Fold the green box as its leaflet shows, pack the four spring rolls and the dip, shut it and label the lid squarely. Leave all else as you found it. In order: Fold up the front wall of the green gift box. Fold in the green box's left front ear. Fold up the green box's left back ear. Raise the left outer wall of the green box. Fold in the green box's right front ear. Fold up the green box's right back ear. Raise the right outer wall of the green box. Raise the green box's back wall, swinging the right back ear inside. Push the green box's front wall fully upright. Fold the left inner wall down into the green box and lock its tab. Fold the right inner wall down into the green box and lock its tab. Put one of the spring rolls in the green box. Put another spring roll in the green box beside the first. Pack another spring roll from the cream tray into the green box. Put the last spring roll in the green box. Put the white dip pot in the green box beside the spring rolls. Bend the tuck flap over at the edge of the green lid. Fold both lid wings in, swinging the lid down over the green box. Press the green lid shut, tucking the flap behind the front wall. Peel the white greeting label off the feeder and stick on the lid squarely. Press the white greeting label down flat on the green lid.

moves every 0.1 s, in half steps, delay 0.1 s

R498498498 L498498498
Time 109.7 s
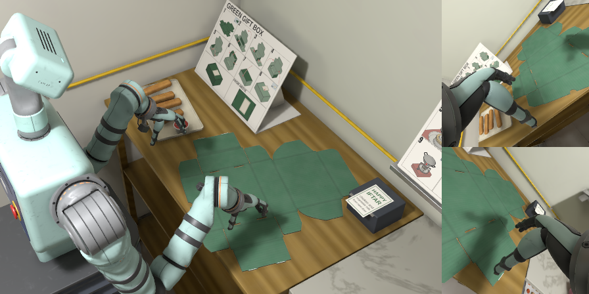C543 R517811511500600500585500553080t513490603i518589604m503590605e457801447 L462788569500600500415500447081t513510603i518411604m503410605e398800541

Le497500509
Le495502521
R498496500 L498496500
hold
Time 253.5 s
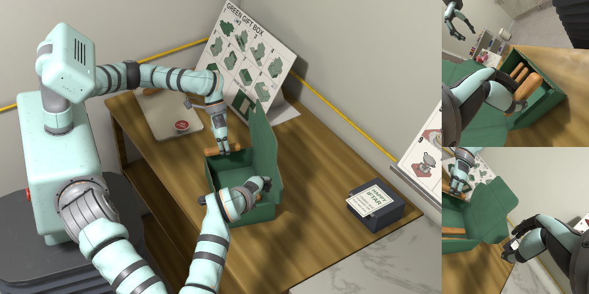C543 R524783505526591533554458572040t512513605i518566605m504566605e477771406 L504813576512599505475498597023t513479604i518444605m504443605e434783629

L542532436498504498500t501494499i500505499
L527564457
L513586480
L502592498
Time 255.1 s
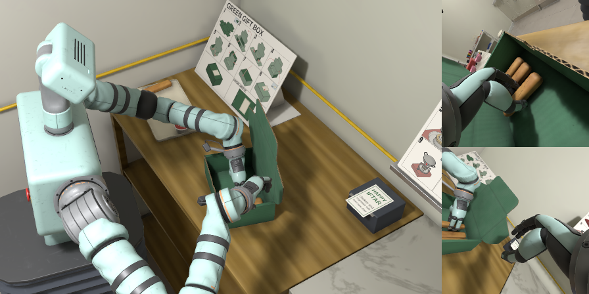C543 R524783505526591534554457572040t512513605i518565605m504566605e477771406 L514836558513599503477500597022t514479604i518444605m504444604e440795613

L497498505i500499500m500499500
L497498505t500501500i500498500m500498500
L497496505t500502500i500497500m500497500
L497490505t500503500i500497500m500497500
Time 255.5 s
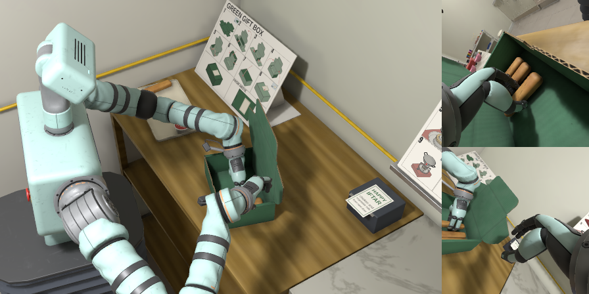C543 R524783505526591534554457572040t512513605i518565605m504566605e477771406 L514836559513599503477500597026t514481604i518442605m504442604e440794613

L499460504t500508500i500491500m500490500
L498428502t499508500i500491500m500491501
L495408505
L490404514i499497500
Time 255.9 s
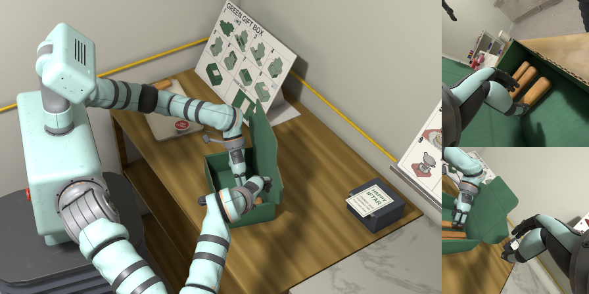C543 R524783505526591534554457572040t512513605i518566605m504566605e477771406 L514823560513599504477499597043t513488604i518433605m504433605e442788617

L477432542e488472536
L463464573
L456486590
L453496597
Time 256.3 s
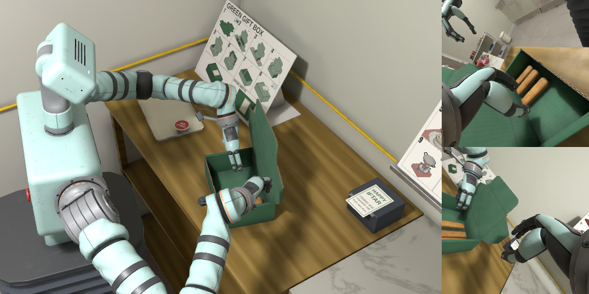C543 R524783505526590534554457572040t512513605i518565605m504566605e477771406 L507813573514599504477500597045t513489604i517432605m504432605e435784627

L451500595
L450502593
L453502595
L452502593
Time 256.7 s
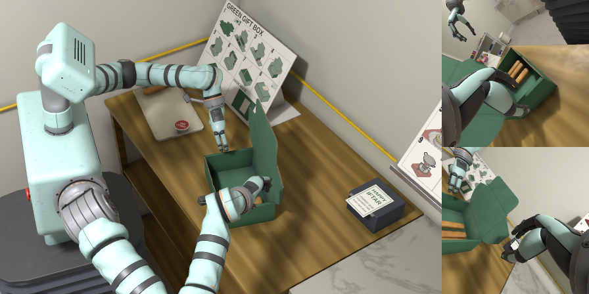C543 R524783505526591534554457572040t512513605i518565605m504566605e477771406 L497814594514599503477500597045t513489604i517432605m504432605e420781638

L450502591504496501500e438488528
L448502590509492503500
L447502588511488504500
L447504586511486506500
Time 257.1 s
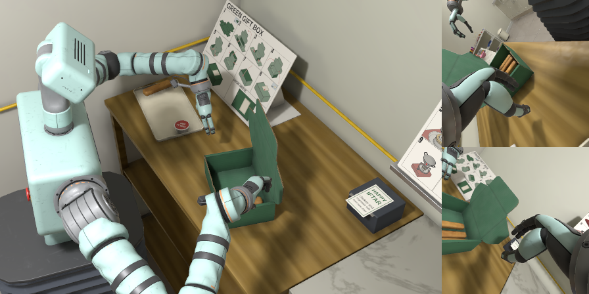C543 R524783505526591534554457572040t512513605i518565605m504566605e477771406 L486815614512599509472495596045t513489604i517432605m504432605e406777644

L447504586513488506500
L445504586513488504500
L445504586513488504500
L447504586513488506500
